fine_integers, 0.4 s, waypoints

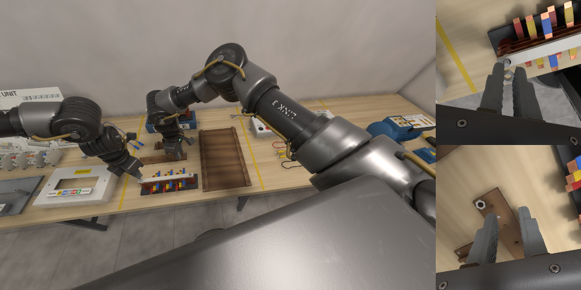R 537 27 72, 0 0 -100, -89 45 0, 25. L 453 195 127, 0 -1 -100, -68 -74 0, 12. Base. Camera 121 -24 642, 57 -19 -80, -32 -95 0
53671,2715,7223,16393,-26777,36,2451,45304,19469,12699,29238,-11385,70,1183,0,0,0

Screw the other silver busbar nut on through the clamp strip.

56461,857,6172,25244,-18675,15,2451,45294,19496,12691,29239,-11388,65,12,-3,0,-2
